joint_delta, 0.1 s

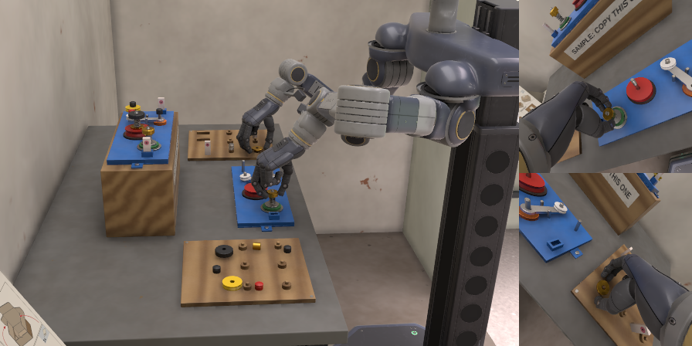R joints 75 40 -63 118 50 -91 -4, 432 -273 16, 0 0 -100, 94 33 0, 41, tips 15 19 124, 23 75 125, 6 75 125, -10 40 67, -22 39 60. L joints 35 104 -100 122 59 -77 99, 428 97 49, 0 0 -100, -100 -7 0, 23, tips 15 -27 125, 24 -65 125, 6 -64 126, -10 -40 66, -21 -39 59. Torso joints 492. Base. Camera 587 1461 693, -9 -91 -40, -100 9 2

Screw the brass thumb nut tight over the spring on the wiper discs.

R500500500500500500500501t500501500i500500500m500499500r500500499l500500500 L500500500500500500500482t502470489i498517495m499515493r500500498l501500497 B500500500
